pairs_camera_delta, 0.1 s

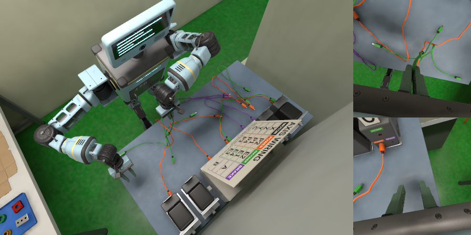R -241 315 1024, 38 71 60, -76 61 -23, 31. L -31 -7 1026, 10 47 88, -76 61 -23, 5. Base. Camera 1198, -7 -43 -90

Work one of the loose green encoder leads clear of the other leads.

R: position x=+0 y=+0 z=+0 | L: position x=+0 y=+0 z=+0 grip=-5 | base forward=+0 left=+0 turn_left=+0.0
